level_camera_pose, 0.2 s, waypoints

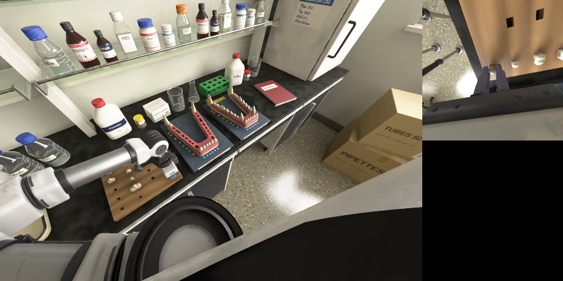R -170 566 253, 0 100 0, -61 0 79, 14. Base. Camera 611, 0 79 61, 100 0 0
R458641313500600500439500579014 B500500500

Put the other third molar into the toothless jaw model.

R458633314500600500440500580010
